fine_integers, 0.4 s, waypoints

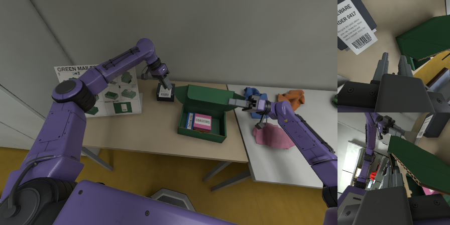R 573 -174 202, 2 100 0, 57 -1 -82, 2. L 634 145 183, -1 -47 -88, -52 -75 41, 24. Base. Head 13 52. Camera 123 17 618, 60 14 -78, 23 -97 0
57274,-17434,20180,-15202,-4601,-4849,187,63441,14457,18315,25644,-7202,1612,2400,0,0,0,2325,9006

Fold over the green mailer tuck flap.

59171,-17480,18373,-14168,-8248,-8580,0,63424,14466,18248,25643,-7200,1603,2400,-1,0,-6,2319,9004
